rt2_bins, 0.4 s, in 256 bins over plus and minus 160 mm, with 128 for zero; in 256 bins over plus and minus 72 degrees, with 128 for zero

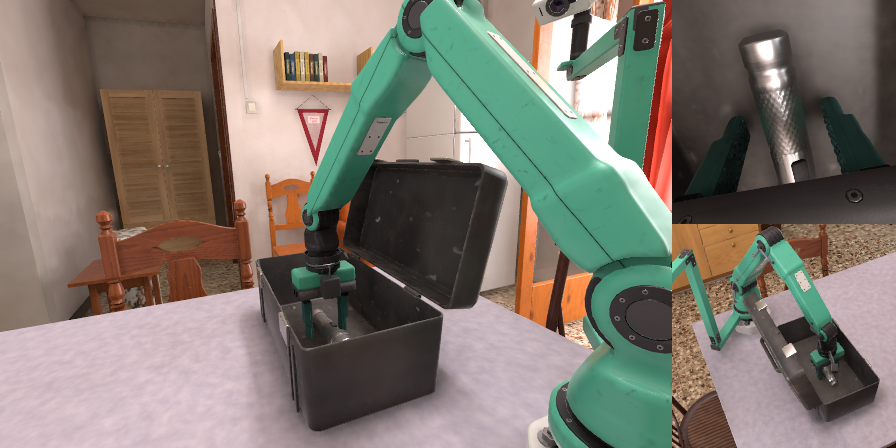R 406 -193 771, 0 0 -100, -69 -72 0, 57. Camera 134 340 1097, 40 -89 -20, -91 -40 -4

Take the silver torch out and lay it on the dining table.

0 128 128 128 128 128 128 216
